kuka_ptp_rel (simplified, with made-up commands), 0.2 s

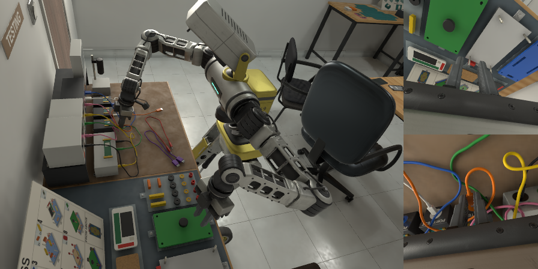R joints 91 39 -105 105 -106 72 -108, 468 -147 41, 22 0 -98, 4 100 0, 12. L joints 118 109 -97 128 -94 98 -147, 294 448 182, 25 7 -97, -26 97 0, 26. Torso joints 366. Base. Camera 523 797 902, -32 -65 -69, -94 30 15

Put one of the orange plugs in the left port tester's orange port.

R: PTP_REL {A1 -0.77, A2 -0.49, A3 -0.25, A4 -1.22, A5 -0.47, A6 -0.89, A7 -1.23}
R: GRIP(0.0)
